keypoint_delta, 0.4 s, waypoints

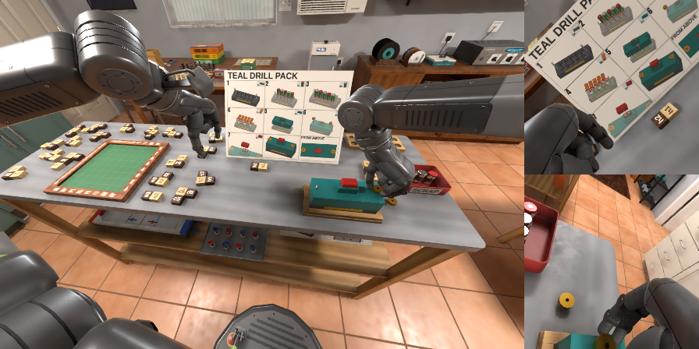R 286 361 283, 0 100 0, 84 0 -54, 17, tips 15 30 124, 24 63 126, 6 61 125, -10 43 56, -22 42 51. L -135 248 345, 0 100 0, -31 0 -95, 39, tips 15 -9 124, 15 -83 125, 7 -43 74, -10 -40 66, -22 -39 60. Base. Head 18 40. Camera 419, -3 73 69, 100 4 0

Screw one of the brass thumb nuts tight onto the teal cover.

R500500500495500502507500499t500497500i499503500m500503500r500500500l501500500 L500500500498500496501500504t500500500i500501500m500500500r500500500l500500500 B500500500
